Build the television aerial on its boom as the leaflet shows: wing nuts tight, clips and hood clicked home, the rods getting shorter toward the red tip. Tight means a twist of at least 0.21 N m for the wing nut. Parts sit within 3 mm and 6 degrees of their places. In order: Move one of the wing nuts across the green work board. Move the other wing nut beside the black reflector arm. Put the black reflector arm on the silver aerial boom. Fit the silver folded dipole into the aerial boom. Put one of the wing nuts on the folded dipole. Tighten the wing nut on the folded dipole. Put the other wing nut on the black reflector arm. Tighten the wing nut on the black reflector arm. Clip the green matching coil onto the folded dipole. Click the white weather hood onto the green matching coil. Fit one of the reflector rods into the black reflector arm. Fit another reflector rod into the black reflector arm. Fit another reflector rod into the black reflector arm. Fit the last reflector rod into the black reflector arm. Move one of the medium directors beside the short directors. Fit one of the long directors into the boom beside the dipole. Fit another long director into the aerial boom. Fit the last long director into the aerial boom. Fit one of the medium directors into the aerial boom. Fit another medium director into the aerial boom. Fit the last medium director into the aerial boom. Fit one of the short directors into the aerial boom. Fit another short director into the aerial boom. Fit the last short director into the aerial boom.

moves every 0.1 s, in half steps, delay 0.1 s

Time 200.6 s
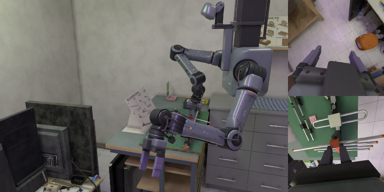C516 R577653619482598506593519468025e558544667 L501635442476588459454527585094e594623487

R499508502
R500514504
R499510504
R495504502
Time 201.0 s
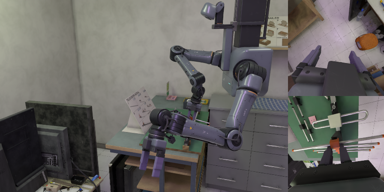C516 R576655619482598507593519468025e558546667 L501635442476588459454527585094e594623487

R493502502497500492500
R496502500493500484500
R497502501494500483500
R499504502496500483500
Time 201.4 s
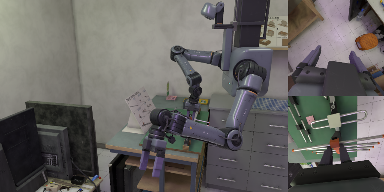C516 R575655620489599504594511468025e559546673 L501635442476588459454526585094e594623487

R502506501495500485500
R503506499495500490500
R500502500498500495500
R500500500
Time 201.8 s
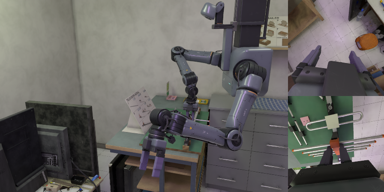C516 R576656620500600500595500468025e561548680 L501635442476588459454526585094e594623487

hold
R500500500
hold
R500506500
R500510500
R500514500
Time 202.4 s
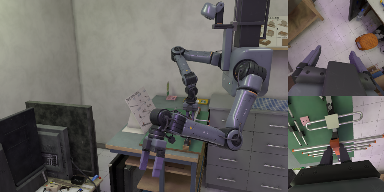C516 R576656620500600500595500468025e561548680 L501635442476588459454526585094e594623487

hold
R502508501
R502502501
hold
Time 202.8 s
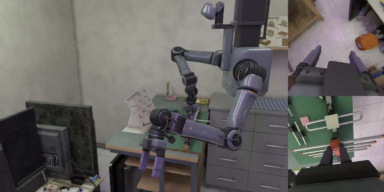C516 R576657620500600501595500468025e561548680 L501635442476588459454527585094e594623487

hold
R500502500500500500510
R500502500500500500509
hold
hold
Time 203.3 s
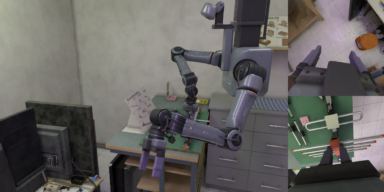C516 R576657619500600500595500468025e561548680 L501635442476588459454527585094e594623487

R500496500
R500478500
R500460506500498500500e510464508
R501458530500490500500
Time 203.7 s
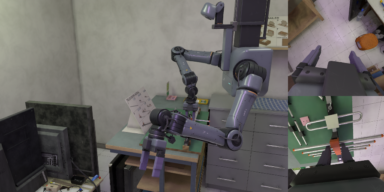C516 R576655620500600500595500468034e561547680 L501635442476588459454527585094e594623487

R502470561500478500500
R502510589500470500500
R500548603500464500497e566558618
R502566610501462498500e586588626
